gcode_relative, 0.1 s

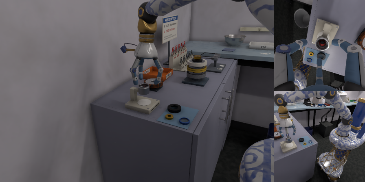R 614 -133 130, 3 13 -99, -24 -96 -14, 77, tips 0 -46 147, 40 23 146, -41 23 146. Base. Camera 247 488 410, 50 -76 -42, -85 -53 -5

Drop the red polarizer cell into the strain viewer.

G91 G1 X-2.1 Y0.1 Z0.3 A-0.6 B-0.2 C1.4 S78.2
M100 (thumb) 0.0 -1.1 0.3
